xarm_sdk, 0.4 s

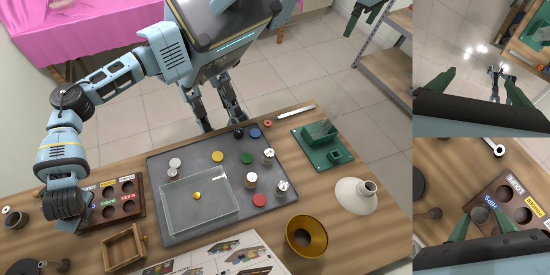R 353 -744 68, -24 -24 -94, -68 73 -1, 56. L 395 366 281, 0 0 -100, 0 -100 0, 110. Base. Camera 733 -456 769, -47 24 -85, 55 83 -8
right.set_servo_cartesian([352.8, -743.7, 67.9, -179.5, -19.7, -137.0])
right.set_gripper_position(430)
left.set_servo_cartesian([395.2, 366.1, 281.5, -180.0, 0.0, 0.0])
left.set_gripper_position(850)
base.move(0.0, 0.0, 0.0)

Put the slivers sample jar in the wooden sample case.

right.set_servo_cartesian([375.8, -694.7, 108.9, -179.8, -20.5, -144.2])
left.set_servo_cartesian([394.9, 366.2, 281.4, -180.0, 0.0, 0.0])
